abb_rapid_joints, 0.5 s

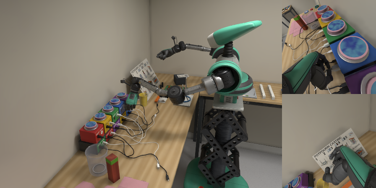R joints 61 78 -48 120 59 -49 115, 551 -243 361, 51 72 -47, 76 -63 -17, 16, tips 17 25 107, 17 69 108, 7 44 74, -10 40 66, -21 39 60. L joints 66 19 -54 54 29 -97 123, 646 225 108, 25 -23 -94, 6 -97 25, 0, tips 17 -38 107, 20 -55 108, 7 -44 69, -10 -40 61, -21 -40 54. Torso joints 345. Base. Camera 47 1494 895, 33 -84 -43, -94 -35 -4
T_ROB_R: MoveAbsJ [60.8,77.6,-47.5,119.5,58.7,-49.1,115.4], vmax, fine, tool0;
T_ROB_R: g_MoveTo 16.0;
T_ROB_R: Set_thumb [17.4,25.3,106.6];
T_ROB_R: Set_index [17.2,68.5,107.8];
T_ROB_R: Set_middle [6.6,44.0,74.3];
T_ROB_R: Set_ring [-9.9,40.2,66.1];
T_ROB_R: Set_little [-21.4,39.3,59.9];
T_ROB_L: MoveAbsJ [66.2,18.5,-53.7,54.5,28.8,-96.7,122.6], vmax, fine, tool0;
T_ROB_L: g_MoveTo 0.0;
T_ROB_L: Set_thumb [17.3,-38.3,106.6];
T_ROB_L: Set_index [19.9,-54.6,107.7];
T_ROB_L: Set_middle [6.7,-43.7,68.9];
T_ROB_L: Set_ring [-9.7,-40.5,61.2];
T_ROB_L: Set_little [-21.3,-40.2,53.9];
Set_torso [344.8];
Set_base [0.0,0.0,0.0];

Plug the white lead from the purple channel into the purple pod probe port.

T_ROB_R: MoveAbsJ [60.8,77.6,-47.5,119.5,58.6,-49.0,115.4], vmax, fine, tool0;
T_ROB_R: g_MoveTo 16.1;
T_ROB_R: Set_thumb [17.4,25.1,106.6];
T_ROB_R: Set_middle [6.6,44.0,74.4];
T_ROB_R: Set_ring [-9.9,40.2,66.2];
T_ROB_R: Set_little [-21.2,39.3,60.0];
T_ROB_L: MoveAbsJ [61.3,31.5,-53.5,79.7,32.8,-99.2,119.1], vmax, fine, tool0;
T_ROB_L: g_MoveTo 13.1;
T_ROB_L: Set_thumb [17.4,-25.9,106.1];
T_ROB_L: Set_index [17.4,-67.7,107.8];
T_ROB_L: Set_middle [6.7,-43.1,73.8];
T_ROB_L: Set_ring [-9.8,-40.1,65.9];
T_ROB_L: Set_little [-21.4,-39.6,58.3];
Set_base [-0.3,0.0,0.0];
